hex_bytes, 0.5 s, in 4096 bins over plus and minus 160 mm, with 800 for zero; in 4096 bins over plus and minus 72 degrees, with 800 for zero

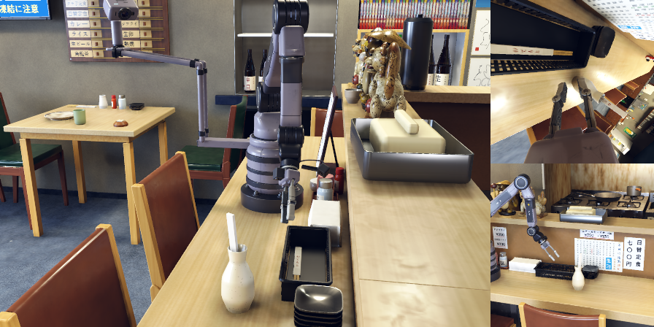R 95 435 1015, -8 77 -63, 35 -58 -74, 20. Camera 1319, 0 29 96, 100 1 0

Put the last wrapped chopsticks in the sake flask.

9556A27B48C88C8438C81
